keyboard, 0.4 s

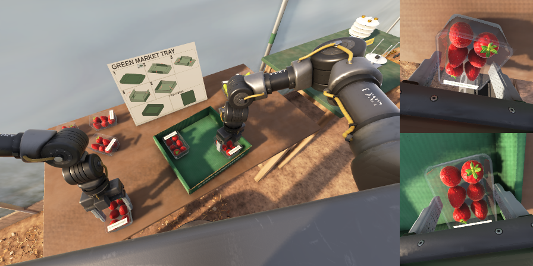R 123 616 376, 0 100 0, 82 0 58, 83. L -288 615 99, 16 91 -38, 91 1 41, 78. Base. Camera 659, 0 82 58, 100 0 0

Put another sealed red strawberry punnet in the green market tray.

R> d14 r78 w9 L> d11 r77 w7 x2
